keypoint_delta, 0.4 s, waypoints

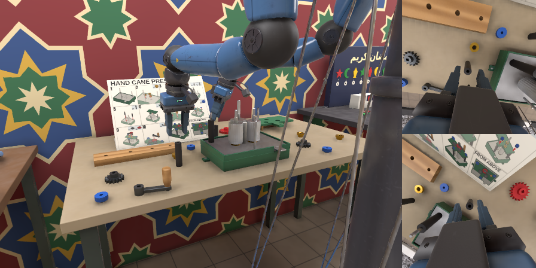R 52 213 967, -32 94 13, 37 0 93, 39. L -82 215 765, -7 99 16, 92 0 39, 40. Base. Camera 337, -1 29 96, 100 2 0

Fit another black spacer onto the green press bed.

R499510499501501501501500501 L501500499498500502498499501 B500500500
